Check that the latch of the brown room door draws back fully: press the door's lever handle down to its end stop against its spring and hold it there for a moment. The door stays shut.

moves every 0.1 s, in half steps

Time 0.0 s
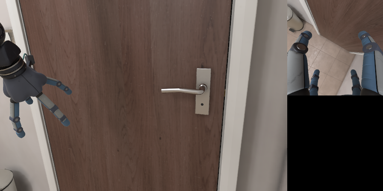C518 R426551385510587549582520446150t500414647i586500647m500586647r414500647e380491306

hold
R510496497499504498500t500504500i496500500m500496500r504500500
R526488495499510496500t500507500i493500500m500493500r507500500
R544480493498516494500t500510500i490500500m500490500r510500500
R559472489500522492500t500510500i490500500m500490500r510500500
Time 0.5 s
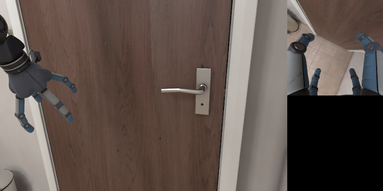C518 R433548384518587547577517439138t500423647i577500647m500577647r423500647e380491306

R571466486499526490500t500509500i490500500m500490500r510500500
R579462486500530492500t500506500i490500500m500490500r510500500
R583462487502532493500t500505500i489500500m500489500r511500500
R583462485502532493500t500505500i489500500m500489500r511500500
R577464484501530496500t500507500i489500500m500489500r511500500
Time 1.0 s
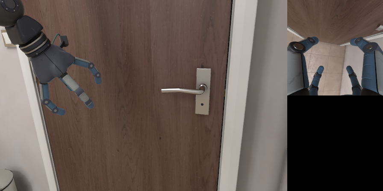C518 R456538380536584540558514419111t500434647i561500647m500561647r439500647e384490309

R571466488501528498500t500508500i489500500m500489500r511500500
R559472489501522498500t500508500i489500500m500489500r511500500
R544480493501516498500t500508500i489500500m500489500r511500500
R526488495501510498500t500508500i488500500m500488500r512500500
R510494497t500508500i488500500m500488500r512500500
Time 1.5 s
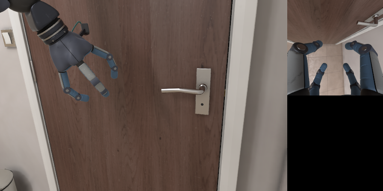C518 R468532377543583535544515412082t500447647i544500647m500544647r456500647e390488313

R501500498500502500500t500509500i488500500m500488500r512500500
Rt500510499i488500499m500488499r512500499
Rt500511499i488500499m500488499r512500499
Rt500511500i488500500m500488500r512500500
Rt500511500i488500500m500488500r512500500 B502497500
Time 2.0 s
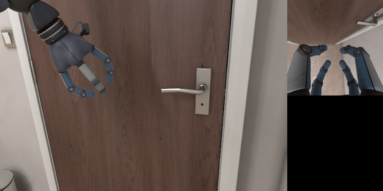C518 R468532377543583535544515411049t500462647i527500647m500527647r473500647e390488313

Rt500511500i488500500m500488500r512500500 B507489500
Rt500511500i488500500m500488500r512500500 B514477500
Rt500511500i488500500m500488500r512500500 B521465500
Rt500511500i494500499m500494499r506500499 B526456499
Rt500511500i495500499m500495499r505500499 B528452499
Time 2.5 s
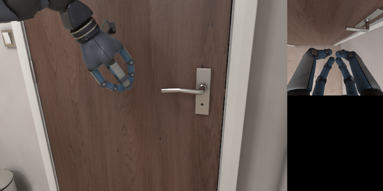C518 R488532380543583535543515411017t500480647i512500647m500512647r488500647e406488316

Rt500511500 B528452500
R500500500t500502499i495500498m500495498r505500498 B527455500
Rt500508495i484500492m500484492r516500492 B522462499
Rt500502500i500500501m500499500r500500501 B516473499
Rt500503500i496501498m500495498r504501498 B508486500
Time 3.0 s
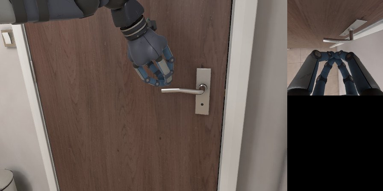C518 R512532383543583535543515411006t500487646i509499646m500509646r491499646e432488319

Rt500501500i498501499m500497499r502501499
Rt500500501i501501500m500501500r499501500
Rt500501499i499501499m500498498r501501499
Rt500503499i496501498m500495498r504501498
Rt500508496i488501494m500487494r512501494
Rt500513493i482500489m500481489r518500489
Rt500506497i490501495m500489494r510501495
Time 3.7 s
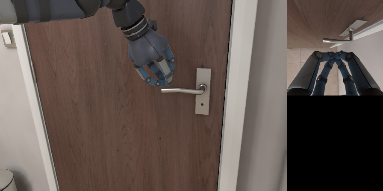C518 R512532383543583535543515411005t500489646i508499646m500509646r492499646e433488319

Rt500501500i498501499m500497498r502501499
hold
Rt500499501i503500501m501502501r497500501
R502500508t500501500
R507498519500498500500
R510496532
R513498542500496500500
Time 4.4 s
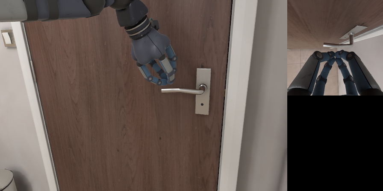C518 R514532388543583535544515412007t500489647i511500647m501511647r490500647e436487322

R513506544m499499499
R513516534500496500500
R508524523500496500500t500504500i496501500m499495500r503500500
R505528511500496500500t500505500i495500500m500495500r505500500
R499528504t500506500i495500500m500494500
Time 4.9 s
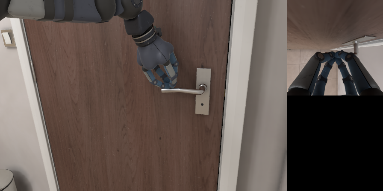C518 R516538395541583537548515413004t500490648i509500648m500510648r491500648e440484328

R498530501499500498500t500503498i496500498m500495497r504500498
R498534501t500507497i491500496m500491496r508500496
R498540501499500496500m500491496
R501540498t500507497m500491496
R503540497497500497500
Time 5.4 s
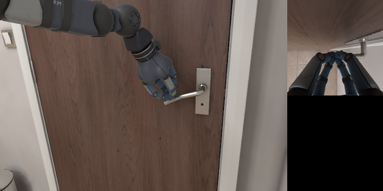C518 R516547395544583536548513413001t500491648i509499648m500508648r491500648e440484328

R507538496
R509538496499500496500i492500496
R513534493m499493497
R513528493499500498500t500506497
R513522493498500499500m499494497r507500497
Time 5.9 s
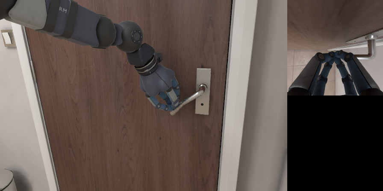C518 R518555394546582535549510413000t500490648i510498649m500502645r490498648e442483330

R513520493i492500496r508500496
R513518495t500507496i492501495m500501500
Rm500501500
Rr508501496
hold
Rm499502502
hold
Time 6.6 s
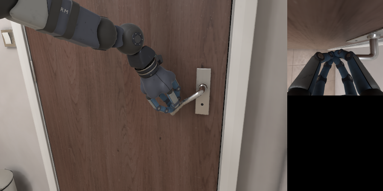C518 R519556394546582535549510413000t500489648i511496648m500500642r489497648e443482330

R514512496499502498500t500507497
Rm500503502
hold
Rt500507496i490503496
R515514496
Rr507501497
Rm499504502
R515514496t500507497
hold
Rt500506497
R517514495
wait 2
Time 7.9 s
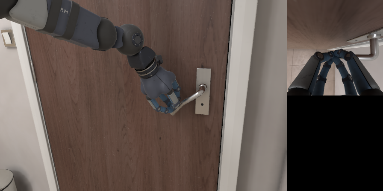C518 R519556394546582535549510414000t500488648i511495648m500499641r489496647e443482330

R508502500500502500500m500504503
R501490504501502502500
R495476505501502504500
R491464506
R493458504503502503500
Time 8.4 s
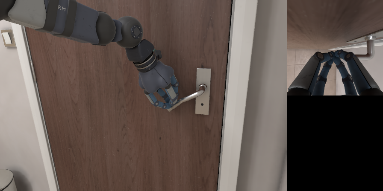C518 R517552395544583535549511413000t500489648i510497648m500502643r488498648e441483329

R495456503503502503500
R501454502503500503500
R503456503
R506458500501502502500
R502460499t500504498i492500496m500502501r506500497
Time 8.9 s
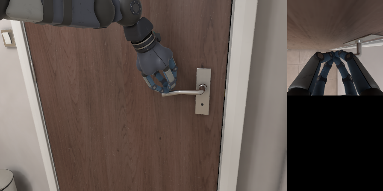C518 R516539395542583536548514413000t500490648i510498648m500503643r489498648e440484328

R500460494501502502500t500486505i511500503m500521508r487500504
R494462483t500449507i549500506m500559510r450500507
R487472464500504500500t500435502i573500499m500573504r433500502
R478484448500508500500t500442494i562501495m500566495r437501494
R474494439500508500500t500467491i537501491m500539491r463501491
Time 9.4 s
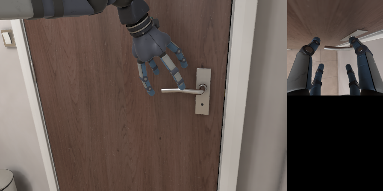C518 R513531388542583535544515412128t500428652i572498652m500571652r429498653e436487323

R473502437500506500500m500517494
R476506440500506500500t500495498i506501498
R480506447500506500500m500501499r499501499
R484506461
R488506470500502500500t500501500m500499500
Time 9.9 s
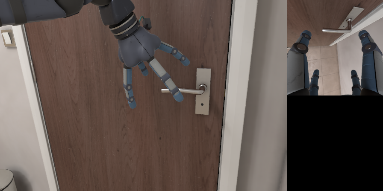C518 R507532373544583533540515410150t500413647i587499647m500587646r414499647e426491313

R494502485
Ri499501500m500499500
hold
hold
hold
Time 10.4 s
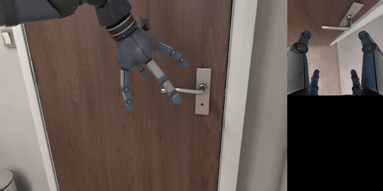C518 R506532371544583533539515409150t500414647i586500647m500586646r414500647e425491311

hold
hold
hold
hold
hold
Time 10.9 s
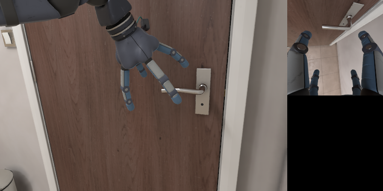C518 R506532371544583533539515409150t500414647i586500647m500586646r414500647e425491311

done
